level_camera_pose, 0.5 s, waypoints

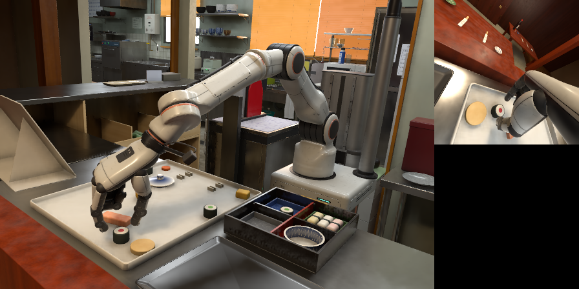R -205 420 759, -8 98 16, -89 0 -45, 30, tips 21 31 177, 22 102 179, 9 62 105, -14 57 94, -30 56 85. Base. Camera 1407, 1 28 96, 100 -5 0
R449605440492598516411500455030t500500500i500500500m500500500r500500500l500500500 B500500500

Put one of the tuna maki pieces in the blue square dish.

R449610440492598516411500455030i499500500
